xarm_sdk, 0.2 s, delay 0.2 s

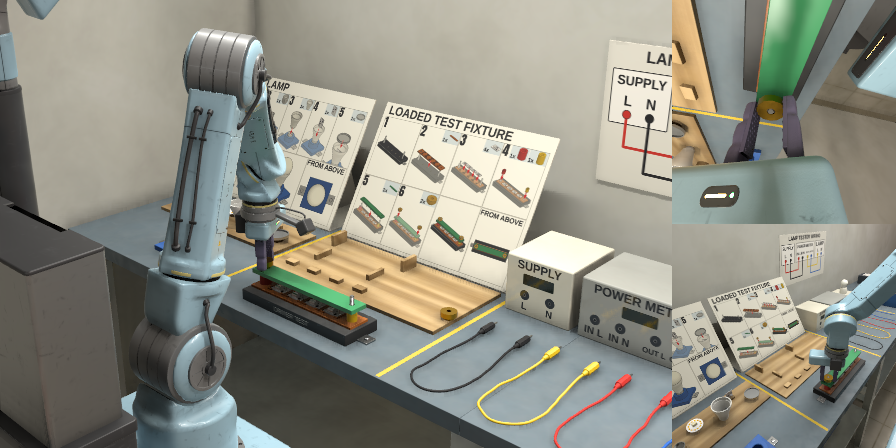R 379 182 74, 0 0 -100, -88 -47 0, 27. Camera -598 -945 736, 67 65 -37, 69 -72 -1
arm.set_servo_cartesian([379.4, 181.7, 74.0, -179.9, 0.0, -61.7])
arm.set_gripper_position(321)

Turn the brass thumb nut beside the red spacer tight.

arm.set_servo_cartesian([378.1, 183.2, 74.0, -179.9, 0.0, -68.6])
arm.set_gripper_position(202)
